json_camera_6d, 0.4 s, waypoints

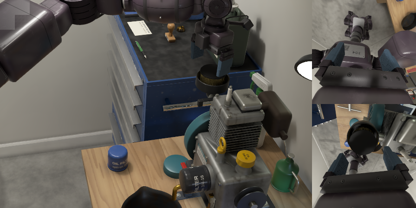R 143 -112 1225, -5 80 60, 59 51 -63, 94. L -468 -317 1140, -5 80 60, 87 34 -37, 94. Camera 1907, 5 -80 -60
{"right": {"position": [0.143, -0.112, 1.225], "rotation": [0.809, -0.322, 0.491, 0.585, 0.508, -0.632], "gripper": 0.094}, "left": {"position": [-0.468, -0.317, 1.140], "rotation": [0.498, -0.500, 0.709, 0.866, 0.336, -0.371], "gripper": 0.094}}

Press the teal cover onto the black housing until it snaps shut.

{"right": {"position": [0.140, -0.113, 1.221], "rotation": [0.810, -0.320, 0.492, 0.585, 0.508, -0.632], "gripper": 0.094}, "left": {"position": [-0.467, -0.317, 1.140], "rotation": [0.498, -0.500, 0.709, 0.866, 0.336, -0.371], "gripper": 0.094}}
